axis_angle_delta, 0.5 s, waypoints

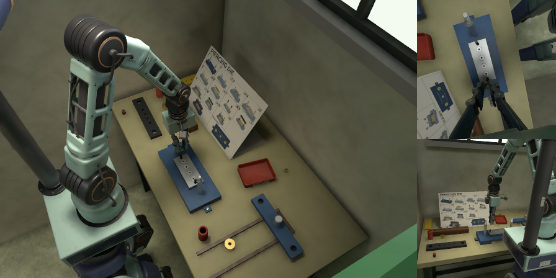R 347 137 137, 0 0 -100, -100 1 0, 16. Base. Camera 91 -506 1099, 30 52 -80, 88 -48 2

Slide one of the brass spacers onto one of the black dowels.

position: -0.3 0.5 -1.3; rotation: 0.54 0.78 0.32 0.4; gripper: 0.0
